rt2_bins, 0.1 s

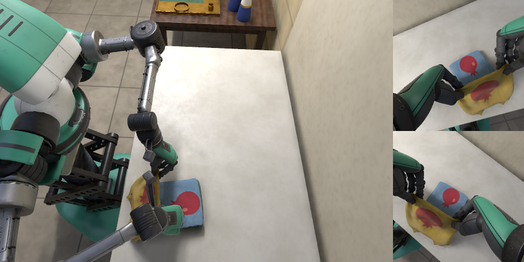R 429 -290 165, -45 18 -88, 89 23 -40, 2, tips 18 34 125, 23 50 126, 5 52 124, -12 44 120, -27 49 110. L 407 -160 159, -35 -31 -88, -91 -12 40, 2, tips 12 -33 125, 22 -49 125, 6 -53 126, -13 -48 123, -27 -48 110. Camera 528 -500 974, -1 53 -85, 100 4 2

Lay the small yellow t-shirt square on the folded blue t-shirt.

0 133 128 124 127 130 126 255 128 128 128 128 128 128 128 128 128 128 128 128 128 128 128 133 129 124 128 131 130 255 128 128 128 128 128 128 128 128 128 128 128 128 128 128 128
